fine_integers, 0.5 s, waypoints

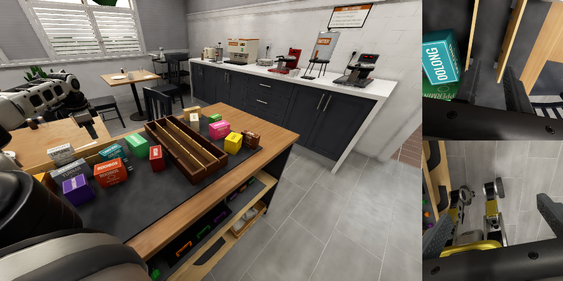R 291 -179 266, 0 0 -100, 0 -100 0, 110. L 256 750 133, 5 13 -99, 24 96 13, 30. Base. Head 35 35. Camera 111 51 470, 66 47 -58, 58 -81 0
29118,-17878,26588,-31392,7,-2,11000,25552,74995,13277,3756,30801,2057,3002,0,0,0,6181,6191

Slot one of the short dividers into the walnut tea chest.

29143,-17847,26592,-31395,7,4,11000,23846,79017,11808,3872,30771,2099,3002,0,-8,-3,6176,6192
